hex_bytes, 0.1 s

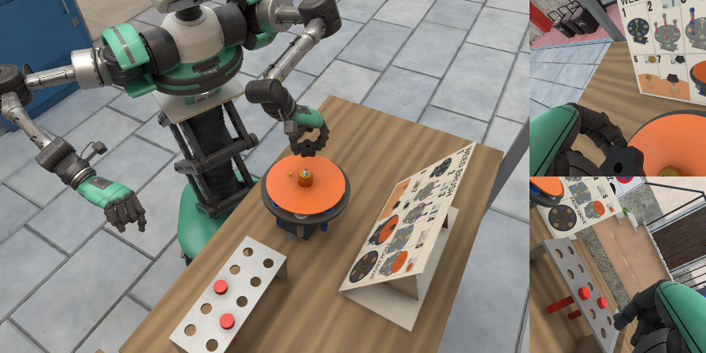R -342 715 483, 20 87 -44, 92 -32 -21, 27, tips 15 18 124, 15 76 125, 7 44 74, -10 40 66, -21 39 60. L 70 693 691, -2 100 1, -94 -1 -35, 42, tips 15 -18 124, 24 -75 125, 6 -75 125, -10 -42 56, -22 -42 51. Base. Camera 966, -4 76 65, 100 5 0

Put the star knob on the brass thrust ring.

800800800800800800B8480080080080080080080080080080080080080080080084B84780A8007FB75AB6E800800800800800800800800800800800800800800800800800800
